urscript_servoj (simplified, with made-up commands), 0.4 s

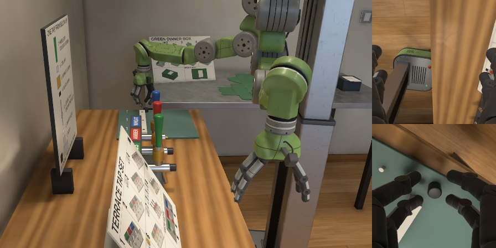R joints 19 10 52 29 144 110 -96, 555 -356 55, 0 0 -100, -74 -67 0, 31, tips 18 -23 146, 18 24 147, -18 24 147, -18 -24 147. L joints 85 -21 86 51 113 156 -145, 115 595 209, 0 0 -100, 99 13 0, 126, tips 18 74 147, 18 -74 147, -18 -74 147, -18 74 147. Torso joints 767. Base. Camera 278 1280 648, 4 -92 -39, -100 -6 4
right: servoj([0.3236, 0.1690, 0.9075, 0.5057, 2.5195, 1.9255, -1.6812])
right: rq_move(192)
right: set_thumb([0.018, -0.023, 0.146])
right: set_index([0.018, 0.024, 0.147])
right: set_middle([-0.018, 0.024, 0.147])
right: set_ring([-0.018, -0.024, 0.147])
left: servoj([1.4874, -0.3599, 1.5000, 0.8856, 1.9658, 2.7313, -2.5315])
left: rq_move(0)
left: set_thumb([0.018, 0.074, 0.147])
left: set_index([0.018, -0.074, 0.147])
left: set_middle([-0.018, -0.074, 0.147])
left: set_ring([-0.018, 0.074, 0.147])
set_torso([0.767])
set_base([0.000, 0.000, 0.0000])

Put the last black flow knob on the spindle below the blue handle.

right: servoj([0.3239, 0.1968, 0.8302, 0.5017, 2.5564, 1.8494, -1.6437])
right: rq_move(191)
